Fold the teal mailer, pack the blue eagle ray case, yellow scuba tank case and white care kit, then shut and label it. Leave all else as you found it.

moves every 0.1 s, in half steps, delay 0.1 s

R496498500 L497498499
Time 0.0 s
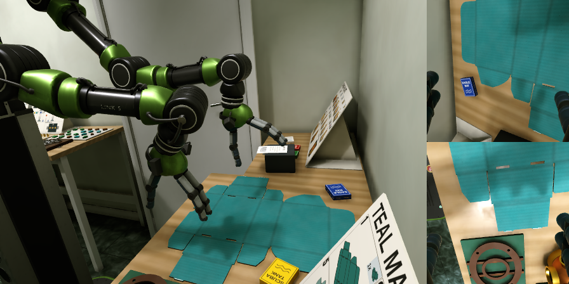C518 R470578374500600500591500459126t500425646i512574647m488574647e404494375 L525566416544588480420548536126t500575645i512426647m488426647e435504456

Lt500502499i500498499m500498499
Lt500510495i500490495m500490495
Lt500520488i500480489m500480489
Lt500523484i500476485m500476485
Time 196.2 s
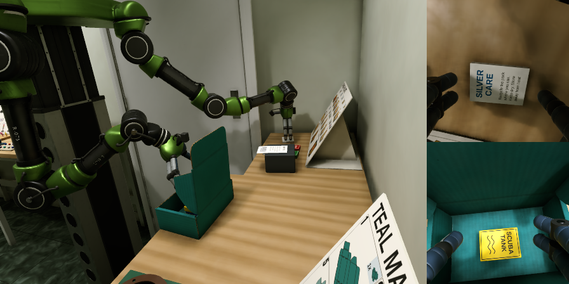C518 R476585421548581468449496414080t500451646i512548647m488548646e363576416 L583603559499600499521502598091t500555646i512446647m488447647e495549526

L497510499
L497512499
L497512499
L497512499
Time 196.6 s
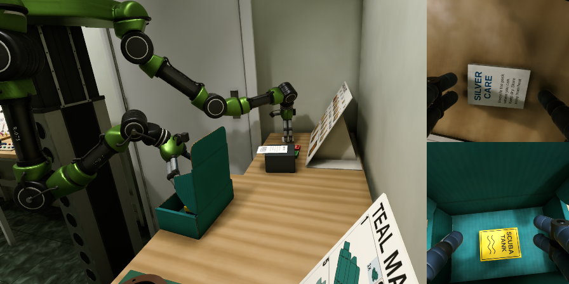C518 R476585421548581468449496414080t500451646i512548647m488548646e363576416 L583606559499600498521502598091t500555646i512446647m488447647e495549526

L497512499
L497512499
L497508499
hold
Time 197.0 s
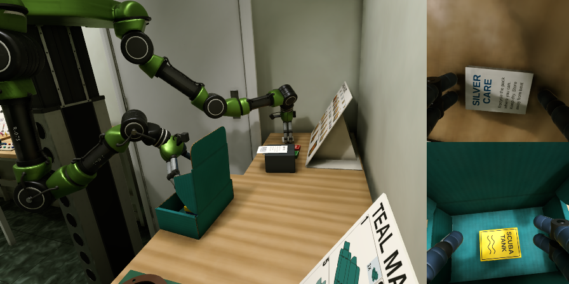C518 R476585421548581468449496414080t500451646i512548647m488548646e363576416 L583608559499600499521502598091t500555646i512446647m488447647e495549526

L497498499
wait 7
Lt500501500
L498500501t500501499
Lt500496500i500504500m500504500
Lt500488500i500511500m500511500
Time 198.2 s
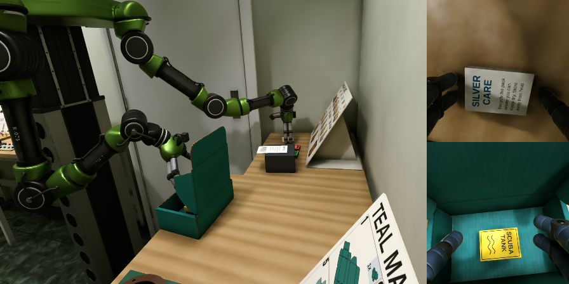C518 R476585421548581468449496414080t500451646i512548647m488548646e363576416 L583609559499600499521501598092t500555645i512447647m488447647e495549526

Lt500487500i500511500m500511500
Lt500488500i500511500m500511500
Lt500496500i500503500m500503500
Lt500492500i500506500m500506500
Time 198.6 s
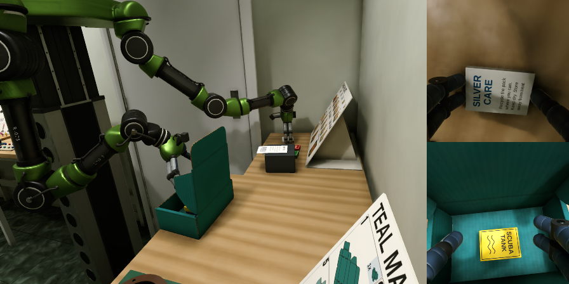C518 R476585421548581468449496414080t500451646i512548647m488548646e363576416 L583608559499600499521501598071t500545645i512457647m488457647e495549526

Lt500486499i500509499m500509499
Li500510499
L496502497t500485499i500512499m500511499
Lm500511499
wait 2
R508460498520502510500 L498484496
R517420498542502517500 L498464496
R522386489555502522500 L499438498499498498500
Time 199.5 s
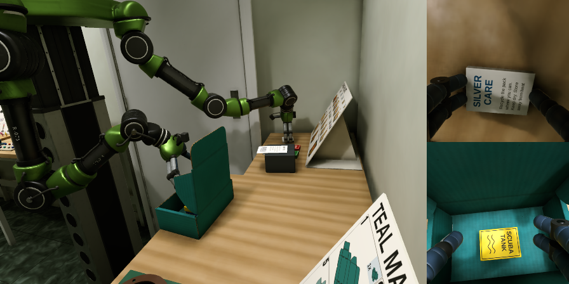C518 R477582421546584472448500414080t500451646i512548647m488548646e370577417 L583608559499600499521501598069t500544645i512458647m488458647e495549525

R516382479558502523500 L499426498
R505382464557506521500 L497442499
R494386452553510517500 L497466499500500500500
R486392440546514513500
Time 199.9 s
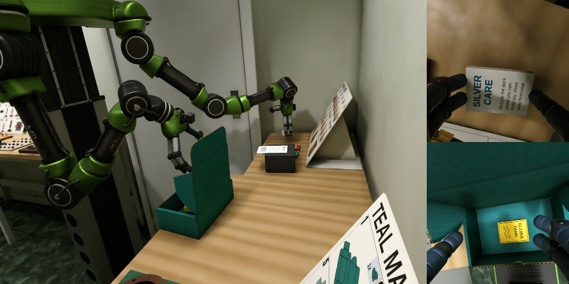C518 R480565419536593499446520418080t500451646i512548647m488548646e389576415 L583598559500600499520501598069t500544645i512458647m488458647e495549526

R484400432540520509500
R488414421529528506500
R496432411520538504500
R512458403504544503500
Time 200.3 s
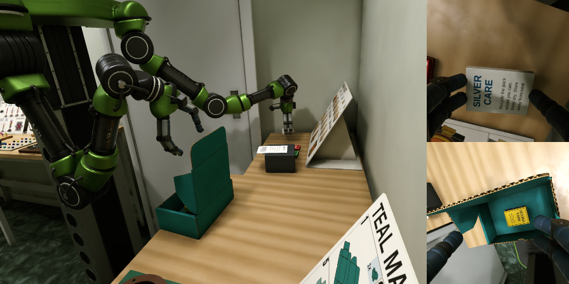C518 R478546406531593520434536434080t500451646i512548647m488548646e405571403 L583597559500600499521501598069t500544645i512458647m488458647e495549526

R531484400492550502500
R546510404479552503500
R556528410473554504500
R561538421470550506500
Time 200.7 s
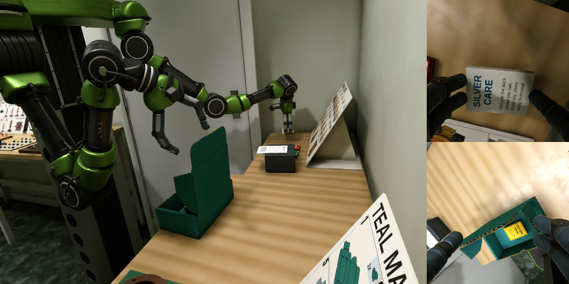C518 R484543389534594506417533454080t500451646i512548647m488548646e409569400 L583597559500600499521501598069t500544645i512458647m488458647e495549526

R558540432469546504500
R540530454477530503500
hold
hold
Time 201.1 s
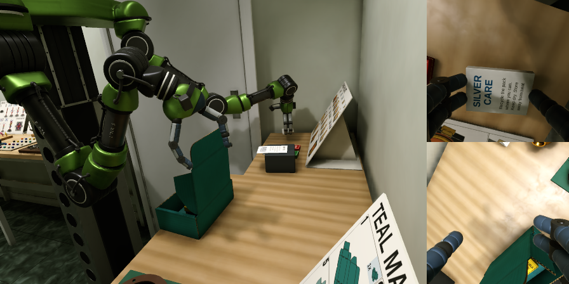C518 R492549379530594486408525471080t500451646i512548647m488548646e410568402 L584597559500600499521501598069t500544645i512458647m488458647e495549526

R497500499497502499500
hold
hold
hold
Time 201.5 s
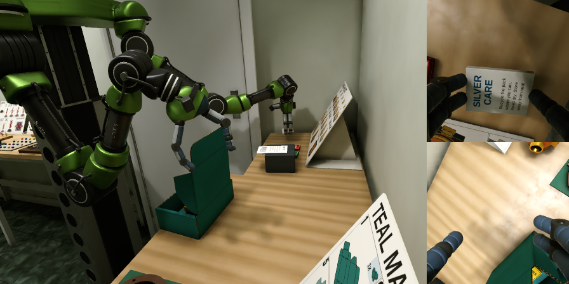C518 R493550378529594483407524472080t500451646i512548647m488548646e410569403 L583597559500600499521501598069t500544645i512458647m488458647e495549526

R497494499 L497492499
R497484499e502484499 L497482499e502482499
R497470499e500470500 L497468499e502468499
R497458499e498456501 L497456499e502454499
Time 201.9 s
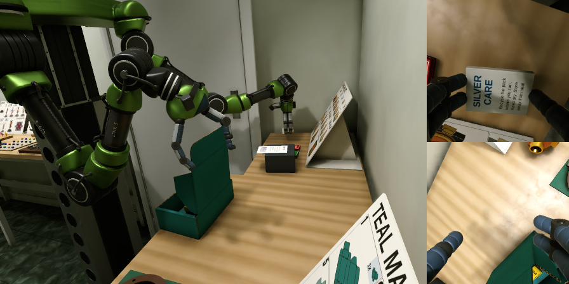C518 R493547378529594483407524472080t500451646i512548647m488548646e410567403 L584595559500600499521501598069t500544645i512458647m488458647e495547526

R496448500e502450499 L496446500e502448499
R496438500e509444496 L496436500e503446501
R497436499e509444496 L497434499e504444500
R497440499e507444496 L497438499e504444500
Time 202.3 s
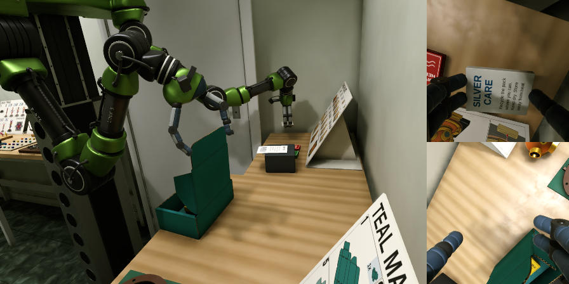C518 R493539378529594483407524472080t500451646i512548647m488548646e410560403 L583586559500600499521501598069t500544645i512458647m488458647e495541526

R497446499e502446499 L497444499e504444500
R497446499e502446499 L497446499e502444499
R497446499e502446499 L497444499e503444501
R497448499e500448500 L497446499e502444499
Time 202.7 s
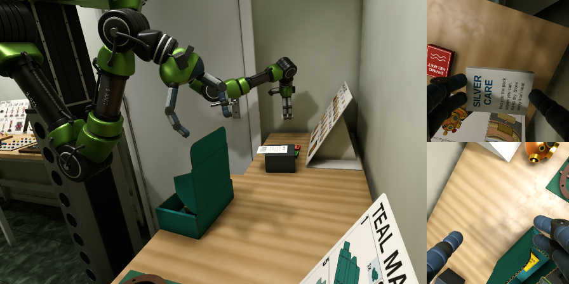C518 R493530378529594483407524472080t500451646i512548647m488548646e411551402 L583577559500600499521501598069t500544645i512458647m488458647e495532526

R497448499e500448500 L497444499e503444501
R496446497e502446499 L497444499e503444501
R496444497e504446498 L497442499e503444501
R496446500e502448499 L496446500e502446499
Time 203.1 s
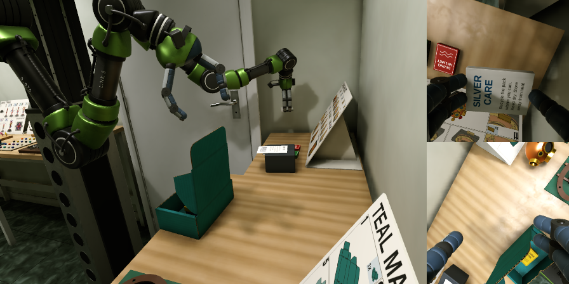C518 R493520378529594483407524472080t500451646i512548647m488548646e411542402 L583567559500600499521502598069t500544645i512458647m488458647e495522526

R496448500e500448500 L496446500e502446499
R496448500e500448500 L496448500e502446499
R497446499e502446499 L497444499e504444500
R497448499e500448500 L497446499e504444500
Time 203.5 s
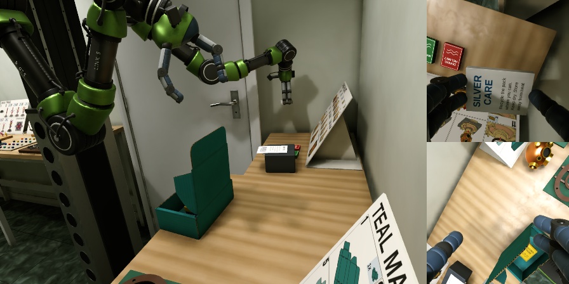C518 R493511378529594483407524472080t500451646i512548647m488548646e411533402 L583559559500600499521501598069t500544645i512458647m488458647e495514526

R497448499e502446499 L497446499e504444500
R497448499e500448500 L497446499e503444501
R497448499e502446499 L497446499e502444499
R496452500e498448501 L497450499e502444499
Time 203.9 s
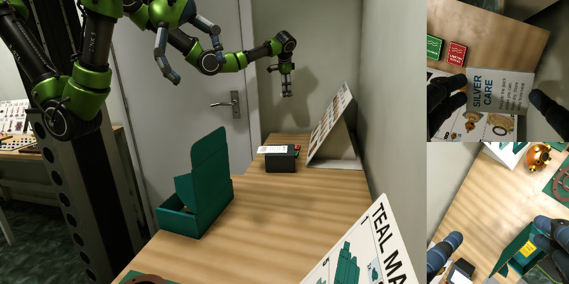C518 R493503378529594483407524472080t500451646i512548647m488548646e411524402 L583550559500600499521501598069t500544645i512458647m488458647e495505526

R496460500e493452504 L497460499e502448499
R496472500e495466503 L496472500e502462499
L496484500
hold
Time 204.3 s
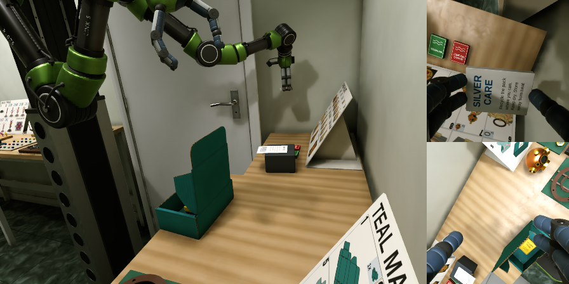C518 R493496378529594483407524472080t500451646i512548647m488548646e410516403 L583544559500600499521501598069t500544645i512458647m488458647e495496526

hold
L494496492
L472506465499502498500
L446516435
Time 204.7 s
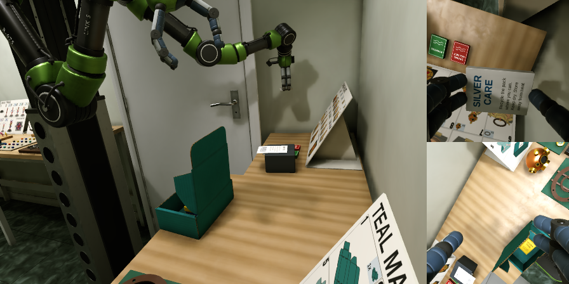C518 R493496378529594483407524472080t500451646i512548647m488548646e410515403 L583543558500600499521502598069t500544645i512458647m488458647e495496526

L426524412500504496500
L418526405500504496500
L414528406497504495500
L415528408496504495500
